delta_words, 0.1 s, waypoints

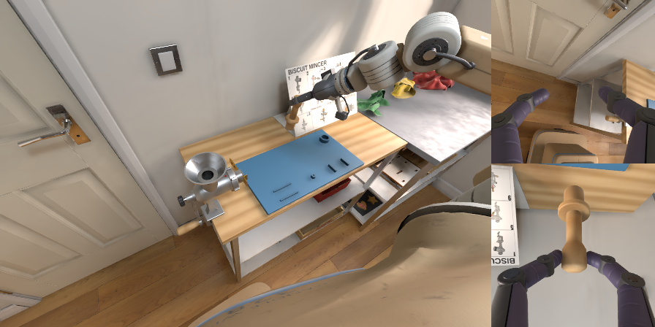R 161 321 535, -45 67 59, -83 -7 -55, 22, tips 0 -19 145, 0 20 146. L -532 317 96, -10 72 68, 68 -45 58, 60, tips 0 39 146, 0 -38 146. Base. Head -29 49. Camera 624, 0 75 66, 100 0 0

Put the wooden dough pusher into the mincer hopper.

R left 63 up 25 near 46 tipaway 1 ccw 10 close 15t500525488i500464481 L right 0 tipaway 0 open 1t500500500i500500500 B500501500 E502500
